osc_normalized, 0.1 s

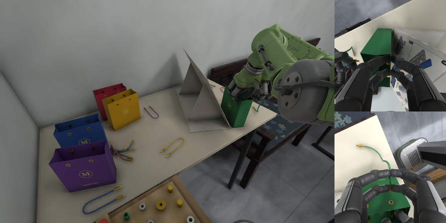R 396 -334 122, -14 8 -99, -86 48 17, 0, tips 18 -7 131, 18 6 132, -18 9 130, -18 -9 130. L 453 -235 144, 30 -17 -94, 50 87 0, 0, tips 18 6 146, 18 -6 146, -18 -6 146, -18 6 146. Base. Camera 178 370 509, 63 -50 -59, -63 -77 -2

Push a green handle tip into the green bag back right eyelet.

[0.002, 0.004, -0.003, 0.001, 0.001, -0.004, 1.00, 0.000, 0.000, 0.000, 0.000, 0.000, 0.000, 0.000, 0.000, 0.000, 0.000, 0.000, 0.000, 0.001, -0.002, -0.002, 0.000, 0.000, 0.000, 1.00, 0.000, 0.000, 0.000, 0.000, 0.000, 0.000, 0.000, 0.000, 0.000, 0.000, 0.000, 0.000, 0.000, 0.000, 0.000]
